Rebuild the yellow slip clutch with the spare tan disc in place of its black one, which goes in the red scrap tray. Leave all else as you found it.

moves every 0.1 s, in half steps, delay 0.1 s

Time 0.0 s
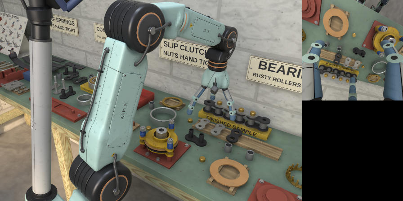C529 R554622453499600500429500570142t500418647i571541647m429541647e491536397

hold
B500501500
B499504501
B498508502
B498513504
B497517505
B496521506
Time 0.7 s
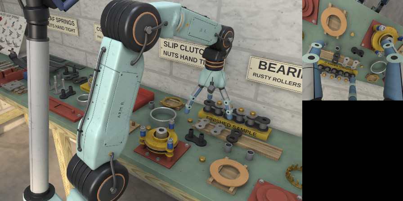C529 R550622456499600500428500569142t500418647i571541647m429541647e486536400

B496524506
B495527507
B495529508
B494532509
B494534510
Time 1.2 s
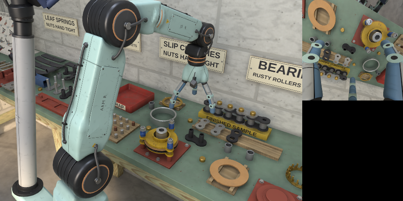C529 R537622465499600500426500568142t500418647i571541647m429541647e476536407

B493535510
B493537510
B493538510
B493537511
B493537511
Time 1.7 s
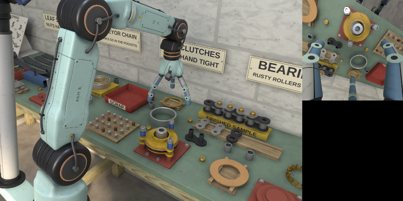C529 R517622478500600500424500565142t500418647i571541647m429541647e458536418

B494536510
B494535509
B494533509
B494532509
B494530508
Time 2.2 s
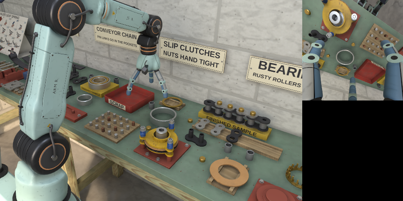C529 R495622492500600500421500561142t500418647i571541647m429541647e437536430

B495527507
B496523507
B496519506
B497516505
B498512503
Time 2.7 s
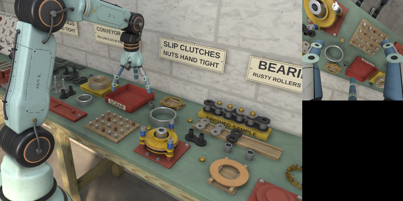C529 R481622499500600500420500559142t500418647i571541647m429541647e426536436

B499508502
hold
hold
hold
hold
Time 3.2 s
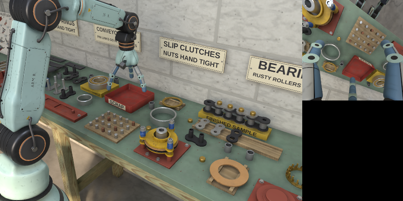C529 R478622501500600500419500559142t500418647i571541647m429541647e424536437

hold
R503500497500514500500t500508500i493496500m507496500
R507500492500530500500t500512500i490494500m510494500
R511502485500548500500t500511500i490495500m510495500
R517502480500564500500t500508499i491495499m509495499
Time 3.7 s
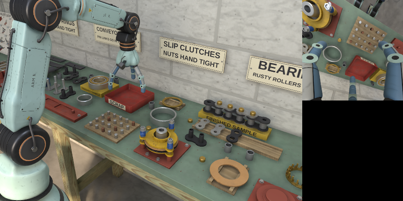C529 R479622500499600500426500568132t500426647i564537647m436537647e424536436

R520502477500578500500t500506500i491495500m509495500
R521502475500584500500t500505500i491494500m509494500
R521500473500588500500t500506500i490494500m510494500
R521500473500590500500t500507500i490494500m510494500
R521502473498590499500t500508500i490494500m510494500
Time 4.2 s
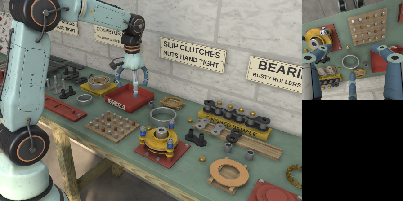C529 R484623494499600500490500600102t500437647i550529647m450529647e424536435

R521504473498590499500t500508500i490494500m510494500
R523502474500590500500t500508500i490494500m510494500
R523502474500590500500t500508500i489494500m511494500
R521502475500590500500t500508500i489494500m511494500
R521502475500588500500t500512500i489494500m511494500
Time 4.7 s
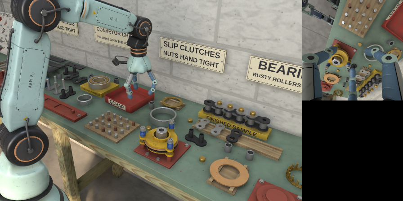C529 R490623487499600500570501572070t500450647i535520647m465520647e425536434

R521502473498588499500t500512500i489494500m511494500
R521502473498590499500t500512500i493496500m507496500
R523502474500590500500t500512500i495497500m505497500
R523502474501590498500t500513500i496498500m504498500
R521502473499590497500t500503499i495497498m505497498
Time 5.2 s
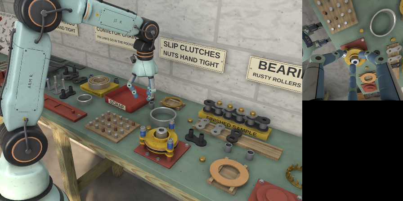C529 R497624479499600500599501486036t500470647i521512647m479512647e426536434

R521502473498590499500t500512495i482489491m518489491
R523502474500592500500t500505499i495497498m505497498
R523502474500590500500t500513496i488493494m512493494
R521502473500590500500t500499502i509506504m491506504
R521502473500592500500
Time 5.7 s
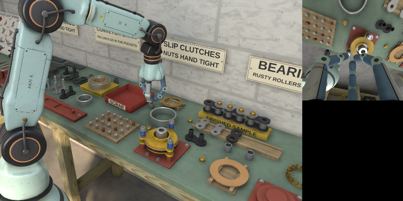C529 R502624472499600500562500421010t500482644i509505642m491505642e428537433

R521502475498590499500t500495503
R521502475498590499500
R521504475499590497500
R520506477501588498500
R517508480500580500500
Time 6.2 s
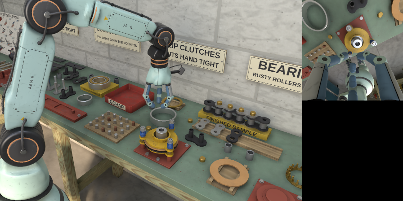C529 R508625464500600500472500404026t500479647i518511646m482511646e431537433

R513508485498574499500
R507510492498556499500
R503510497500538500500
R501506498500520500500
hold
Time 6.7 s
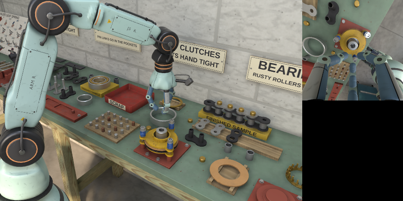C529 R511627462499600500428499431026t500479647i518511646m482511646e433538433

hold
hold
R505508491500504500500
R509518480500510500500
R515532461500520500500
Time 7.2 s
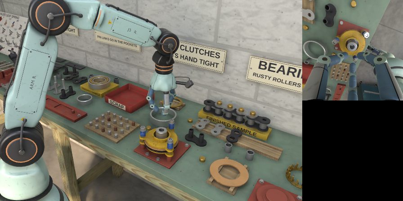C529 R512630459499600500424499435026t500479647i518511646m482511646e434538433

R522546444500528500500
R526554437500532500500
R523554440500532500500
R514542462499522497500
R505530483499514497500
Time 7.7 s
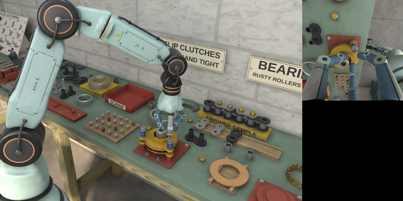C529 R517642446499600500410499456026t500479647i518511646m482511646e440540432

R501514496
R500506500500502500500
hold
R500500500
R500500500
R502512501
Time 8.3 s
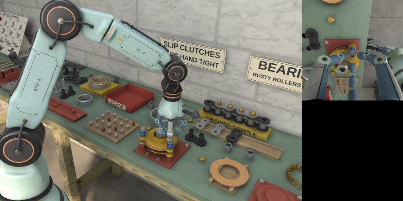C529 R518645445500600500408500460026t500479647i518511646m482511646e442541432

R502524501
R500526500
R500520500
R500510500
hold
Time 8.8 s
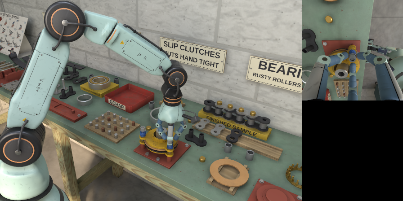C529 R518650444499600500408499460026t500479647i518511646m482511646e444542433

hold
Rt500505500i497498500m503498500
hold
Rt500505500i497498500m503498500
Rt500505500i497498500m503498500
Rt500505500i497498500m503498500
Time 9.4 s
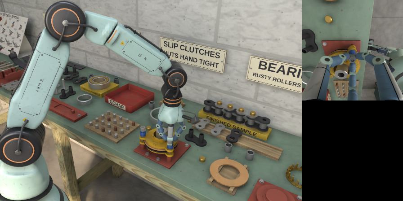C529 R518650444500600500408500460019t500484647i515509646m485509646e444542433

Rt500500499i497498500m503498500
Rt500499499i496498500m504498500
Rt500508497i494496497m506496497
Rt500520490i481489487m519489487
R500502500t500529483i470483475m530483475
Rt500530480i468481472m531482472
R500500500500498500500t500529481m531482473
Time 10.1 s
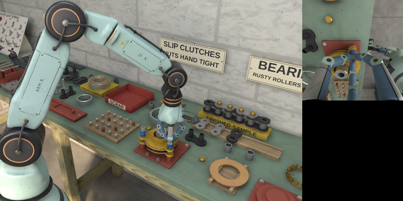C529 R518650445500600500408500460011t500487646i512507646m489507645e444542433

hold
R498500499500498500500
Ri469481473
R500500500498496499500
hold
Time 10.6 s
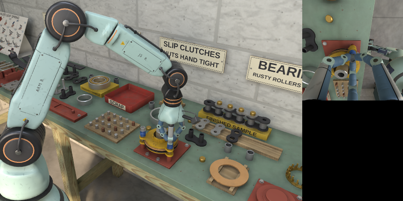C529 R518650445499600500409499459010t500487646i511507646m489507645e444542433

R498500499500496500500
R498500499500494500500
R498500499500492500500
R498500499500492500500
R498500499500492500500
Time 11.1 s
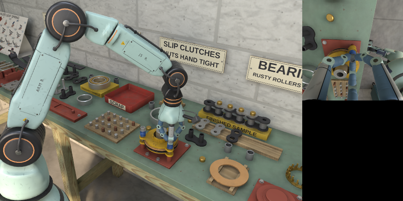C529 R518650445499600500411499454010t500487646i511507646m488506645e444542433

R498500499500490500500
R498500499500486500500
R498500499500484500500
R497500501500484500500i471479472
R497500501498482499500
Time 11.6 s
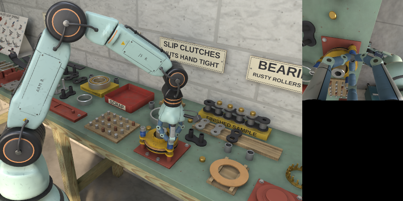C529 R518650444499600500416499446010t500487646i510508646m487505645e444542433

R497500501500478500500
R497500501501472498500i472477473m534485473
R497500501500460500500
R497500501500450500500i474475473m535487473
R497500501500432500500
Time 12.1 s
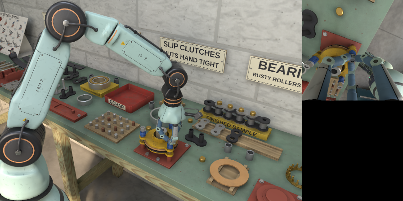C529 R518650444499600500432499427011t500487646i509510645m486504645e444542433

R497500501500416500500
R497500501500402500500
R500500500500396500500
R500500500500394500500i468481472m529481474
R502500501502390501500
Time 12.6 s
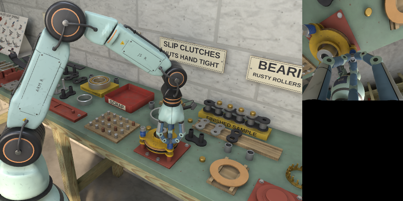C529 R518650445499600499504499400010t500487646i514504646m491509645e444542433

R502500501502390501500
R502500501500390500500
R502500501500392500500
R501500503500390500500i467482472m528480474
R501500503499392502500
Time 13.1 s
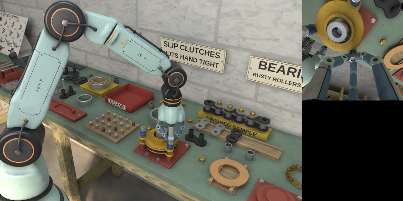C529 R518650444500600500588500453010t500487646i513505646m491508645e444542433

R499500502499390502500
R499500502502390501500
R499500502502390501500
R499500502499392502500
R499500502499392502500i467483472m528479474
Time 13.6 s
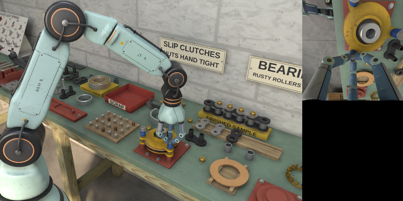C529 R518650444500600500586500551010t500487646i513505645m490508645e444542433

R499500502500392500500
R497500501500390500500
R497500501499392502500
R499500502499392502500
R500500500499392502500
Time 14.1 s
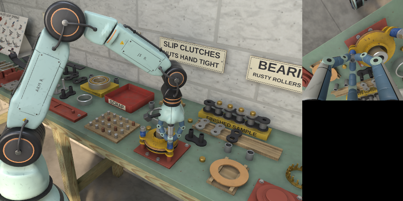C529 R518650445500600500501500600010t500487646i511507645m488507645e444542433

R500500500499392502500
R499500502500392500500
R499500502500392500500
R500500500500390500500
R500500500500398500500
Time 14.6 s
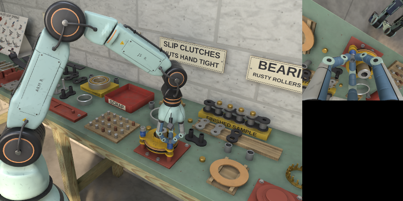C529 R518650445500600500415500552010t500487646i511507645m488506645e444542433

R500500500498436499500
R499500502498478499500
hold
R500500500500500500500
hold
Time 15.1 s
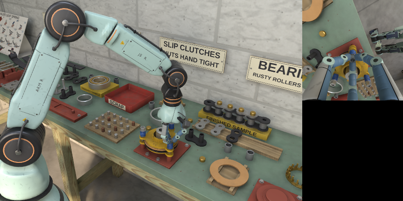C529 R518650445500600500400500506010t500487646i511507645m488507645e444542433

hold
R498500499500502500500t500522487i475484481m524484481
R498500499500504500500t500508496i491494495m509494495
R500500500498506499500t500499500i501501500m499501500
R500500500498512499500t500497500i503502500m497502500
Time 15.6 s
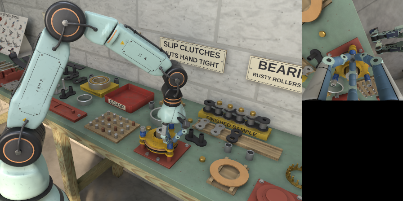C529 R518650445499600500400499508012t500486647i512507646m488507646e444542433

R499500502500552500500t500496500i504502500m496502500
R500500500500594500500t500493499i506503500m494503500
R500500500500614500500t500495500i504502501m496502501
R500500500500616500500
R500500500500616500500
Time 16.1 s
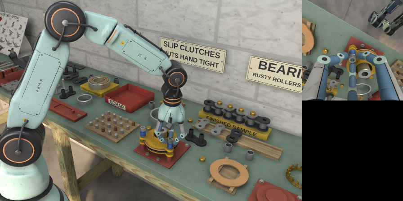C529 R518650445499600500438500578026t500478646i518511646m482510646e444542433

R500500500500618500500
R500500500500618500500
R500500500500618500500
R500500500500616500500
R500500500500616500500
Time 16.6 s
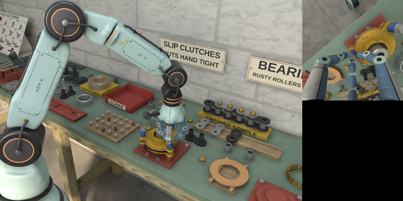C529 R518650445499600500532500595027t500478647i519511647m481510647e444542433

R500500500500618500500
R500500500500616500500
R500500500500618500500
R500500500500618500500
R500500500500618500500
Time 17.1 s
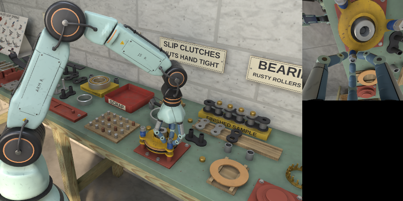C529 R518650445499600500599501513027t500478647i519511647m481510647e444542433

R500500500500618500500
R500500500500618500500
R500500500498618499500
R500500500498618499500
R500500500500616500500
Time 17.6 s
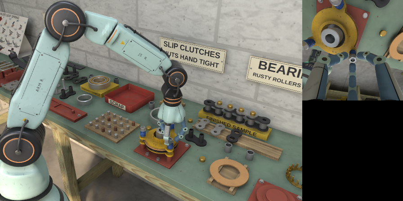C529 R518650445499600499555500416027t500478647i519511647m481510647e444542433

R500500500501616498500
R500500500501608498500
R500500500500568500500
hold
R500500500500504500500
